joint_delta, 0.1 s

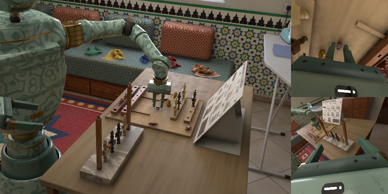R joints 89 76 -83 131 -68 26 -42, 461 -157 264, 36 88 -33, 93 -38 0, 110. L joints 108 89 -122 101 -115 78 -66, 385 506 32, -1 0 -100, -82 -57 1, 27. Torso joints 282. Base. Camera 1219 -505 752, -60 66 -46, 72 69 6

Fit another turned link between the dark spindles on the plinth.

R500500500500499499500500 L486495495494508474509500
